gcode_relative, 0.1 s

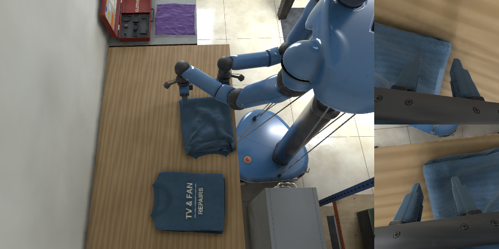R 355 56 56, -11 18 -98, -51 84 21, 48. L 533 164 54, -11 19 -98, 50 -84 -21, 48. Base. Camera 149 833 1499, 19 -34 -92, -90 -43 -3

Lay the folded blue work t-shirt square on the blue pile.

T1 G91 G1 X0.0 Y-0.1 Z-4.0
T2 G91 G1 X-0.6 Y-0.2 Z-4.2
